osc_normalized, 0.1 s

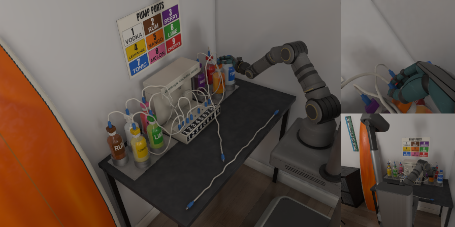R 683 -207 248, 90 42 -10, 43 -90 4, 8, tips 15 30 104, 21 50 107, 5 51 106. Base. Camera -150 1048 1072, 56 -55 -62, -75 -65 -11

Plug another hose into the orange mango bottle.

[0.000, 0.000, 0.000, 0.000, 0.000, 0.000, 0.80, 0.001, -0.022, 0.007, 0.006, 0.016, 0.003, -0.001, 0.013, 0.003, 0.000, 0.000, 0.000]
